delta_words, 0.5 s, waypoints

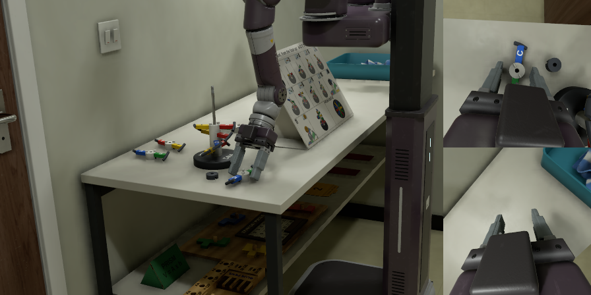R 428 346 2499, -23 80 55, 92 0 39, 60. L 28 531 1503, -38 80 -48, -78 1 63, 60. Base. Camera 1350, -2 29 96, 100 6 0

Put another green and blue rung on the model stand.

R right 0 L right 0 tipaway 0 close 34 B500500500
